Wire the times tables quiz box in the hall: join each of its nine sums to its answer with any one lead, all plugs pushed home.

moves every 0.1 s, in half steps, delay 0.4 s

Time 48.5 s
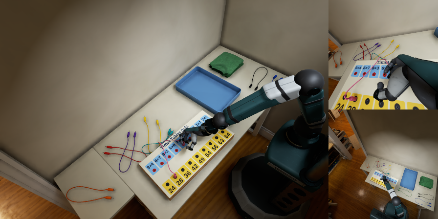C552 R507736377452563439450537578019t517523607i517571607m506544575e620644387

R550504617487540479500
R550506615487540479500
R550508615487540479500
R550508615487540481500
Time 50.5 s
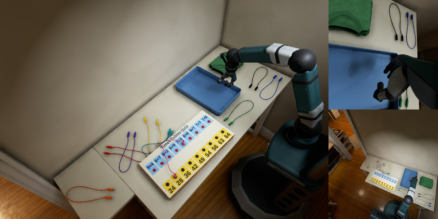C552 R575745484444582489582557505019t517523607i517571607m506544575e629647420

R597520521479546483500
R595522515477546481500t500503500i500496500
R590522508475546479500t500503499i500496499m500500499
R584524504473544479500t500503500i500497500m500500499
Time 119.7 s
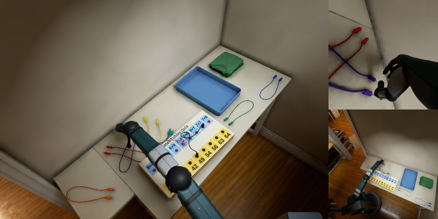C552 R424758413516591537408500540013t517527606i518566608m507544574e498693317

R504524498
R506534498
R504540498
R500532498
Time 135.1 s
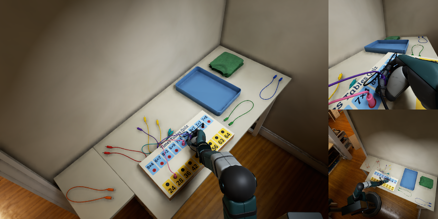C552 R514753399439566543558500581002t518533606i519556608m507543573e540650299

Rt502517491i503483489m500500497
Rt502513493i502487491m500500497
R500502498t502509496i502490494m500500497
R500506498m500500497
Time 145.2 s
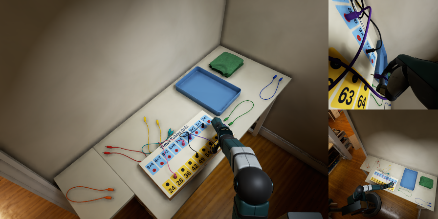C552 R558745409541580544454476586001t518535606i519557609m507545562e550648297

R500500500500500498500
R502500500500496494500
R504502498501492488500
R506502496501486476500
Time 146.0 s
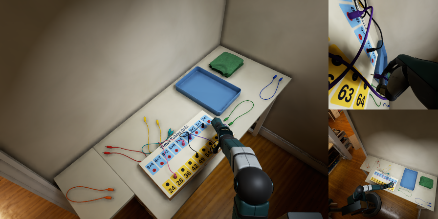C552 R559745408543578545451478584001t518535606i519557609m507545562e550648297

R508514496500496490500
R506516498
R502514500
R500508500
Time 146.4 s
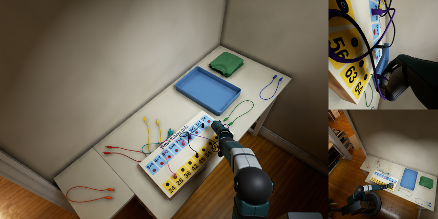C552 R562745408556563554435494575001t518535606i519557609m507545562e550648297

R500504500
hold
hold
R500504500
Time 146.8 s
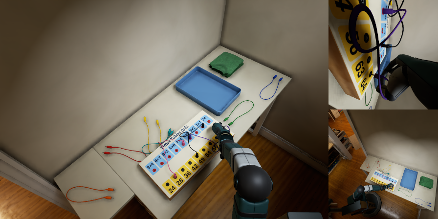C552 R563749407558561555433497574001t518535606i519557609m507545562e550649299

R500506500
R500512500i502490494m500500501
R500516500t502512494i502488493
R500522498t502513493i502486492
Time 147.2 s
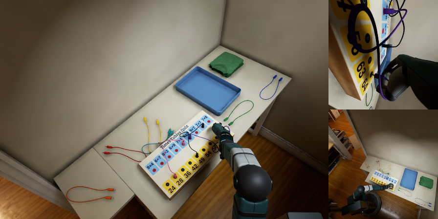C552 R563749407558561555433496574001t517535606i519557609m507545562e550650299

R500522498t502515492i502485490
R500524498t503517491i502483489
R500524498t505518490i503481487
R500520498t505518490
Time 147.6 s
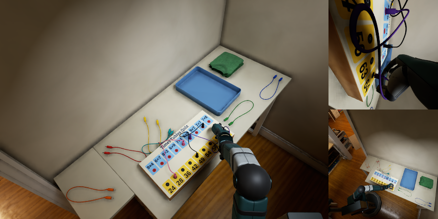C552 R563751407557561555433496574001t517535606i520557609m507545562e550650300

R500518498
hold
hold
R500508500t506515496i503484493m500499501
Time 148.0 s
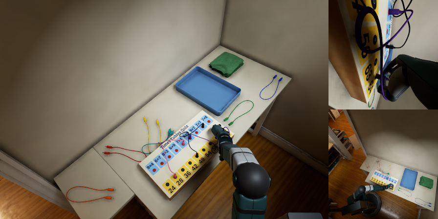C552 R563753407557561555433496574001t514536605i518557609m506545563e550651302

R500500500t504496514i499504512m500499505
R500498500t500468520i495536518m500497508
R502500502t496457515i495546513m500499507
R502498502t499458504i499539502m500500506
R498494498t501477497i502519496m500501505
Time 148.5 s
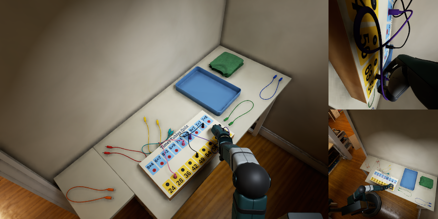C552 R563753407557561555433496574000t514536607i518557610m507545563e550651302

R496494496i502507498
R494494496500498500500t501496499
R494492494
R494492492
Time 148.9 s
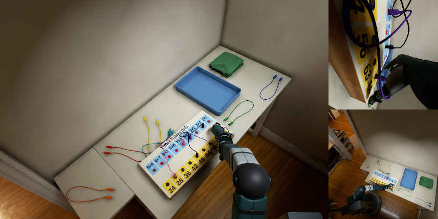C552 R563752407557561555433496574065t514493624i514602625m507543572e550651301

R494492492
R494492494500498500500
R494490494
R494490494
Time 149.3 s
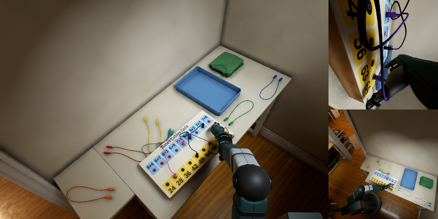C552 R562750406557561555432497574072t515487623i516604624m506544575e550650300

R494492494
R492492494500498500500t500501500
R492492494
R494492494
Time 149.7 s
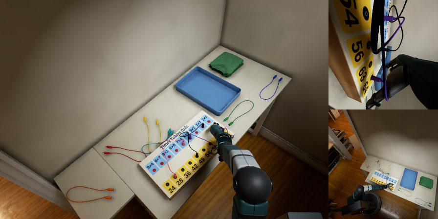C552 R560749404557561556432497573072t515487623i516604624m506544575e549649298

R494492494
R492492492500498500500
R492494492
R492494492
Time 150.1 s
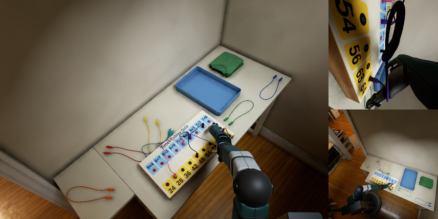C552 R559747403556561556431497572071t516488623i516604624m506544575e549647295

R492494492500498500500
R490492490t500499499
R489488487500498500500
R487484485500498500500t500500499
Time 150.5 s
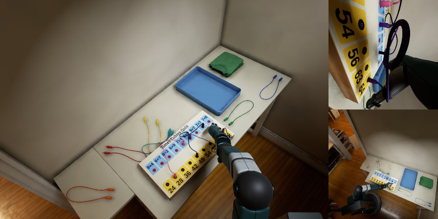C552 R557745402555561557430497572071t515488623i516604624m506544575e548646293

R485484483500496500500
R483482483t500503501
R483480483500496500500t500504501
R485480483t500504501
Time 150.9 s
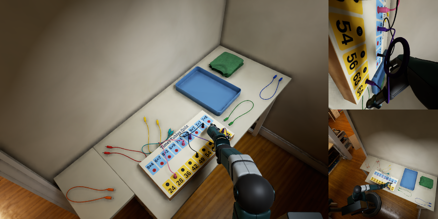C552 R555743399555561558429496571071t516488622i516604624m506544575e548645291

R485480483500496500500
R485480483
R485482483500496500500
R485484485
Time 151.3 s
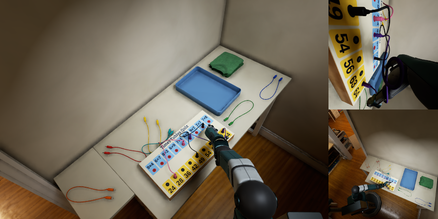C552 R551739396553561559427497569067t516492623i516604624m506544575e547643285

R489486489500498500500
R494492494
R498496496
R500498498500500500500
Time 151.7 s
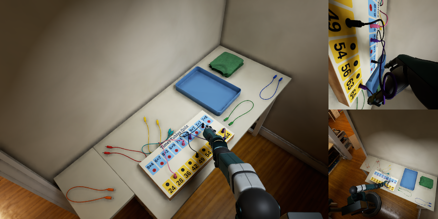C552 R548735392552560561426496567065t516494623i516604624m506544575e546641280

hold
hold
hold
hold
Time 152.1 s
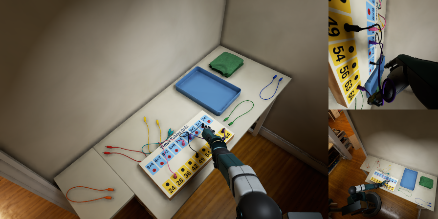C552 R546734391551561561425496566065t516494624i516604624m506544575e546640277

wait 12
R502498504496504506500
R504498510491510514500
R509496520485518525500
R513496527480528535500
R515498529476532541500t500496500
R517500531476536541500t500495500
R521502531476538539500t500495500
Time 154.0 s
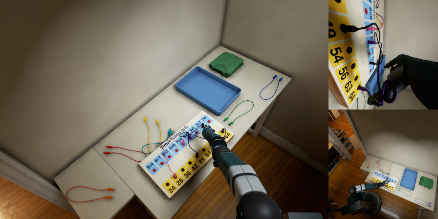C552 R546734392550565558427495569065t516494623i516604624m506544575e546640277

R521504531478540539500
R523506529478542537500
R525510525478544535500
R527512523480544535500
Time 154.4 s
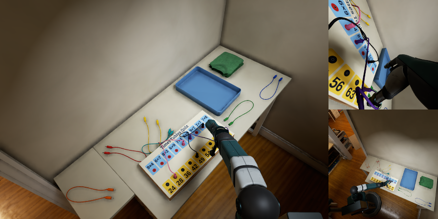C552 R549734397539586535448489585069t516490623i516604624m506544575e547642283

R527510519482544531500
R521494513485536523500
R516476509489524515500
R508464504496512508500
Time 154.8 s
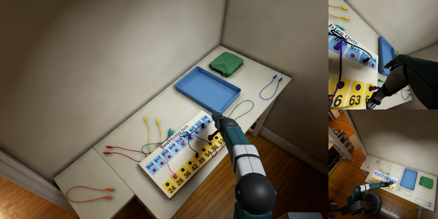C552 R553736403519598509480495598071t516488623i516604624m506544575e549645292

R502462502
R500460500
R500458500
R502462500
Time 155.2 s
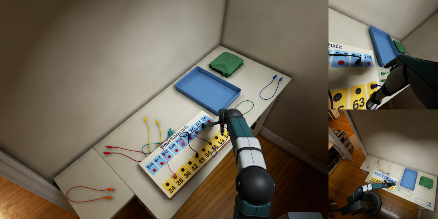C552 R557735405501600495507505600071t516488623i516604624m506544575e551648297

R500464500
R500472500
R500482500
hold
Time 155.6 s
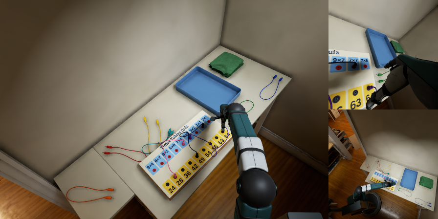C552 R557726405500600495509505599071t516488623i516604624m506544575e551647295

R500498500
hold
hold
R492484498500498500500t499507501i499493501
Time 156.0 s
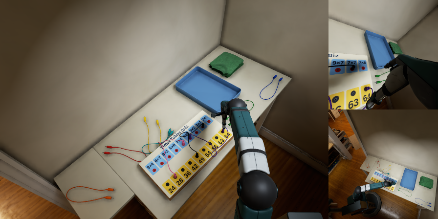C552 R557720406500600495509505599071t516488623i516604624m506544575e551646293

R480466493500492498500t499513501i499487501
R447460479502480492500t500513501i500488500
R413464468504468490500t500511501
R392478459506464490500i500492489
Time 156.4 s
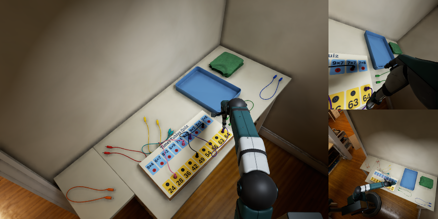C552 R557720405500600495509505599071t516488623i516604624m506544575e551646293

R380492456504462490500t500501497i501488482
R376504454504462492500t500504493i501489484
R374510454504464494500t500509486i501491491
R372512452504464494500t500511484i501490498
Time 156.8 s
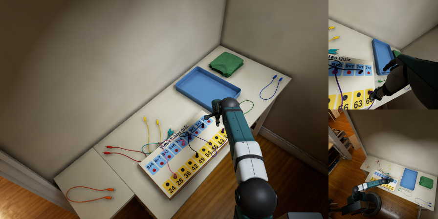C552 R544712401506600498491502600048t515503626i515590625m506544575e548643287

R370516452504464494500t501511487i502488500
R370518452504464496500t501511493i500495500
R370518452504464496500t501510498i500496500
R370518450504464496500i500499500
